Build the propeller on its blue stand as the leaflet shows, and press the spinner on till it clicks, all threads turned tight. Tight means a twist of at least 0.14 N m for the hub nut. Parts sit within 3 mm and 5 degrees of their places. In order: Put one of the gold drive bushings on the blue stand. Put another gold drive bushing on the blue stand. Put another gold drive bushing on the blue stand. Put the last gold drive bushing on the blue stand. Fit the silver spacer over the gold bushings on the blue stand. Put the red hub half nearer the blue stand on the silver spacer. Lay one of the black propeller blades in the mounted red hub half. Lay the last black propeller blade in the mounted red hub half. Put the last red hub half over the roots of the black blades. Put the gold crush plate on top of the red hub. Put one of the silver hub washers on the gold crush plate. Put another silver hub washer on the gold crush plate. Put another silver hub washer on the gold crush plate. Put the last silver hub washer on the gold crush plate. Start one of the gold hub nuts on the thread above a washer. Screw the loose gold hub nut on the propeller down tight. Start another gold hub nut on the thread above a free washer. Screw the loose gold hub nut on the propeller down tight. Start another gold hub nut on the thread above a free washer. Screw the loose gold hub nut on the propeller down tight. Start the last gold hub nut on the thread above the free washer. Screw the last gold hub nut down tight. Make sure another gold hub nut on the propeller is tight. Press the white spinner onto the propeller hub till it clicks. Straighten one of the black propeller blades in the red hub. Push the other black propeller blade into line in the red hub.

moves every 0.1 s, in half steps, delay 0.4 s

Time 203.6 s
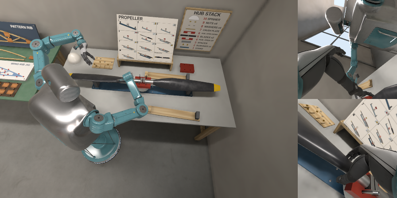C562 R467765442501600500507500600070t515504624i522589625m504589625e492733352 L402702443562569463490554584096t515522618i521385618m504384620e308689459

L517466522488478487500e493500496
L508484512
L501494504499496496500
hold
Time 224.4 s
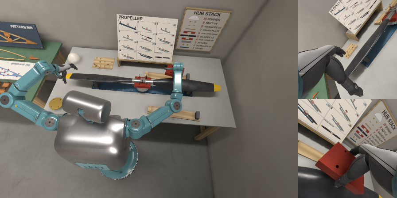C562 R565737447503600506532493594096t514494625i522612621m504610624e548714353 L362716417500600500466500406096t515522618i521385618m504384620e298696354

R455498491500496500500
R431500485502492499500
R414500484502490499500
R402502481500486500500t501532502
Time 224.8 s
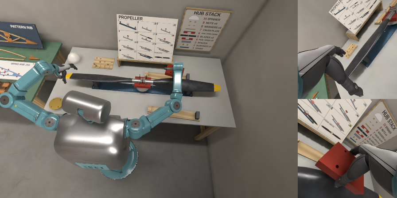C562 R565737447503600506532493594096t514494625i522612621m504610624e548714353 L361716417500600500466500406096t515522618i521385618m504384620e298696354

R396504479500484500500
R394506480501482502500
R394504480501484502500
R398504481501486502500e493506511
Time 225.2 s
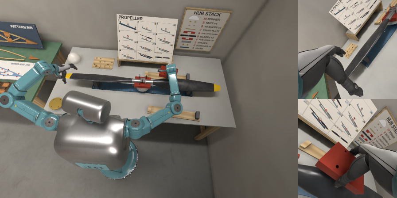C562 R549738444503600507526493596096t514494625i522612621m504610624e550717350 L361716417500600500466500406096t515522618i521385618m504384620e298696354

R407504482498488501500e491504513
R429500488498490501500t502532502i499478505
R452498492
R475496495
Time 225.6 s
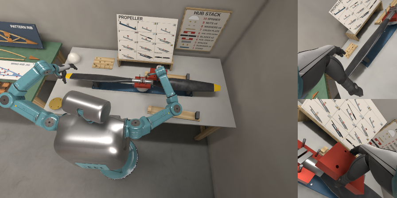C562 R526741440501600508514492599096t514494624i522611621m504610624e550720349 L361716417500600500466500406096t515522618i521385618m504384620e298696354

hold
hold
hold
hold
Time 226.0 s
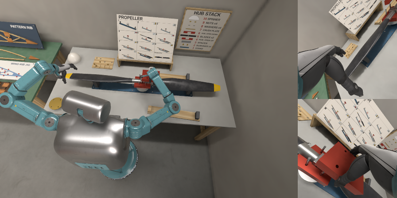C562 R512742437501600507509493599096t515494624i521611621m504609624e548721352 L361716417500600500466500406096t515522618i521385618m504384620e298696354

R499492498
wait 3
R483494499502498499500
R465494500t499532502
R445496504
R437496505501500498500
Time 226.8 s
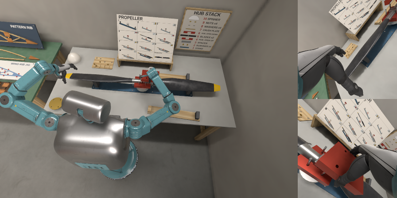C562 R512742437501600506509494599096t516494624i521611621m504609624e547721352 L361716417500600500466500406096t515522618i521385618m504384620e298696354

R440500503503498497500
R453506504
R473512502
R489514499
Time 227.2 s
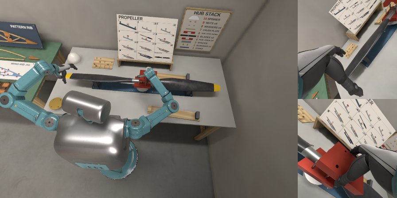C562 R506743437501600507508493599096t515494624i521611621m504609624e545722355 L361716417500600500466500406096t515522618i521385618m504384620e298696354

R499514498
R501510498
R499504498
hold
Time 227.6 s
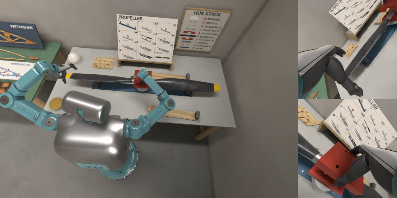C562 R496745438502600508507492599096t515494624i521611621m504609624e540725360 L361716417500600500466500406096t515522618i521385618m504384620e298696354

hold
hold
R499506498
R499520498
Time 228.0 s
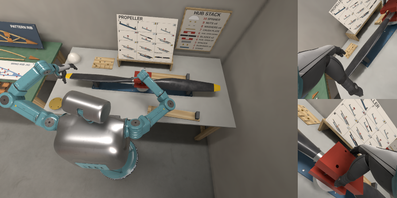C562 R496749438502600508507492599096t515494624i521611621m504609624e541726359 L361716417500600500466500406096t515522618i521385618m504384620e298696354

R499524498
R499518498
R499512498
R499508498
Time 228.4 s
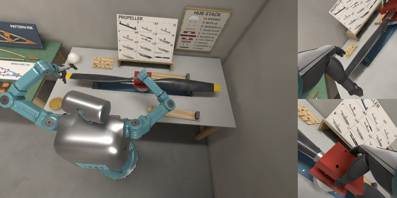C562 R496750438502600508507492599096t515494624i521611621m504609624e540727359 L361716417500600500466500406096t515522618i521385618m504384620e298696354

R499504498
hold
hold
hold
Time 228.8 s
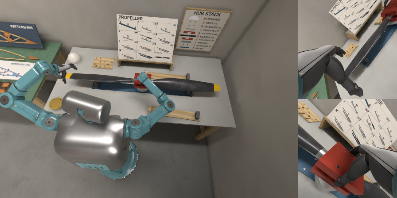C562 R496755438502600508507492599096t515494624i521611621m504609624e541729358 L361716417500600500466500406096t515522618i521385618m504384620e298696354

R499502498
R499510498
R499514498e503502495
R499510498e503500497
R499504498e501500498
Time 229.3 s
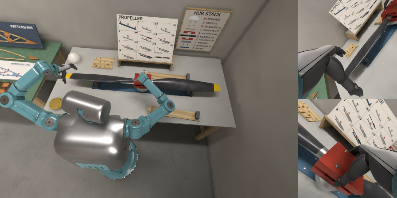C562 R496756438502600508507492599096t515494624i521611621m504609624e541730357 L361716417500600500466500406096t515522618i521385618m504384620e298696354

Re500500500
hold
hold
R499500498t499524503i500484505m500487502
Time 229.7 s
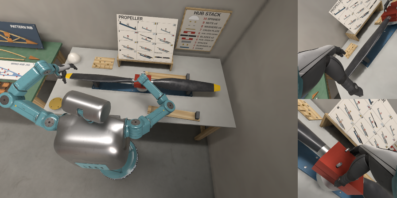C562 R496760438502600508507492599096t515494624i521611621m504609624e541731357 L361716417500600500466500406096t515522618i521385618m504384620e298696354

Rt499508502i500495502m500496501
Rt500499500i500501500m500501500
Ri500501499m500501499
Rt501500500i500501499m500501498
Ri500501499m500502498
Rt500496498i500505496m500505496
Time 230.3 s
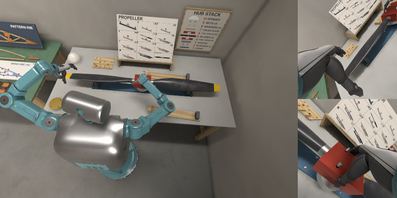C562 R496760438502600509507491599096t515493624i521612621m504610624e541731356 L361716417500600500466500406096t515522618i521385618m504384620e298696354

Rt499484492i500510492m500509493
Rt500486493i500508494m500506496
Rt500492495i500503498m500501499
Rt501499499i500498502m500497503
Ri500496503
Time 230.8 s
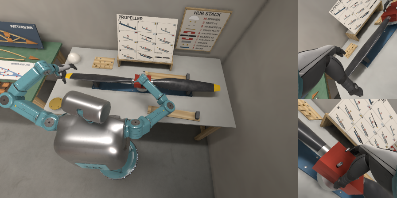C562 R496760438502600508507492599096t515490623i521616618m504614621e541731356 L361716417500600500466500406096t515522618i521385618m504384620e298696354

Rt501500501i500495504
Ri500495503
Ri500496503
Rt499500500
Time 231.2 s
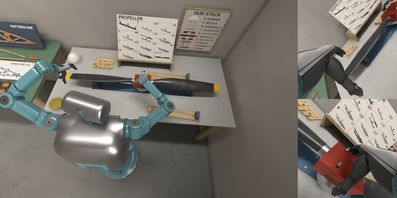C562 R496760438502600508507491599096t515477617i521622614m504618619e541731356 L361716417500600500466500406096t515522618i521385618m504384620e298696354

hold
hold
hold
R500478500 L480512498t500506496i500494495m500494495
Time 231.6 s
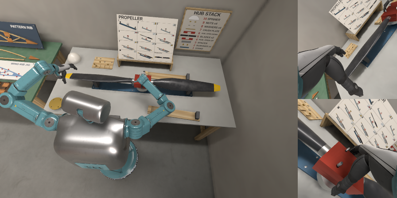C562 R496760438502600508507492599096t516478618i521616618m504617620e541731356 L361716417500600500466500406096t515522618i521385618m504384620e298696354

R500452500 L459526496500498500500t499512491i500488491m500489491
R498432499 L434542491500494500500t498513491i500487490m500489491
R502424491498498501500 L418554485498492501500t500508493i500491493m500491493
R509422468496492501500 L411560481498490501500t501504495m500495496
R516426441496486501500e534460473 L408564480498488501500
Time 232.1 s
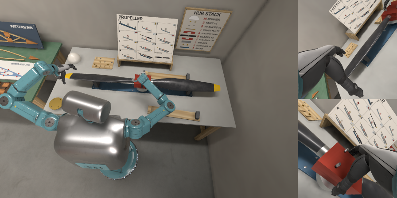C562 R496757438502600509507491599096t515478618i521616618m504617620e541730357 L358718416500600500466500406096t515525616i521382616m504381617e298696353

R523436418494480500500e548460450 L409568475498488501500
R527444404492478500500 L412570472498486501500
R527450402492478500500 L414574472498486501500
R526458406492480500500 L416578471498486501500e500514431
